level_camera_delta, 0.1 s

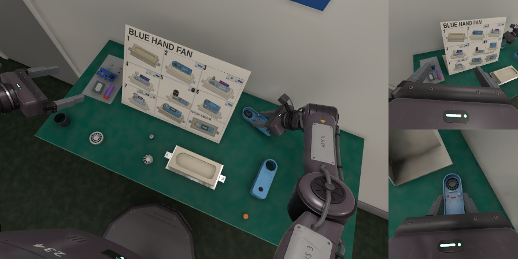R 304 745 360, -47 79 40, 65 0 76, 47. L -315 510 335, 62 48 62, 70 2 -71, 110. Base. Camera 776, 6 92 38, 100 -6 0

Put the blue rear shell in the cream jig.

R499470494500500500497 L500500500 B500500500
